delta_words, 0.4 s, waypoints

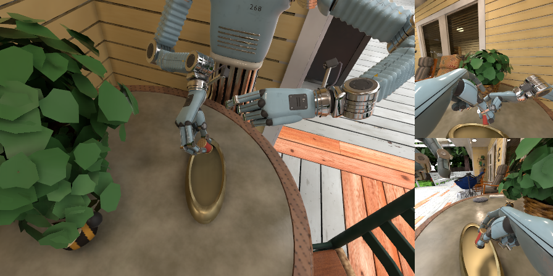R 29 530 439, 57 77 -30, -55 8 -83, 21, tips 16 72 126, 26 109 127, 6 109 127, -9 65 57, -22 62 50. L 123 380 446, -38 75 55, 92 23 32, 39, tips 17 -45 128, 16 -133 128, 7 -69 81, -10 -63 71, -21 -61 63. Camera 1372, 5 75 66, 100 -7 0

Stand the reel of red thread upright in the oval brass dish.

R right 10 down 37 near 30 tipnear 5 cw 2 tipleft 28 close 15t501508498i499493499m500493498r500500500l501500500 L open 1t500501500i500500500m500500499r500500500l501500499
